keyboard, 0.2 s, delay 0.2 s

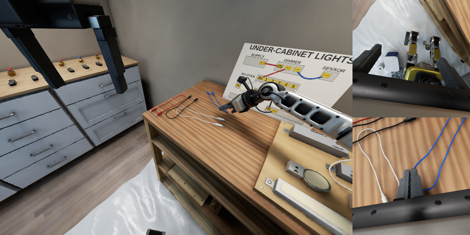R 228 348 472, -49 71 51, 72 -1 69, 2. L -149 84 186, 0 100 0, 99 0 -15, 110. Base. Head 8 41. Camera 398, 0 66 75, 100 0 0

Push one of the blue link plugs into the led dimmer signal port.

R> d42 f4 s33 x2
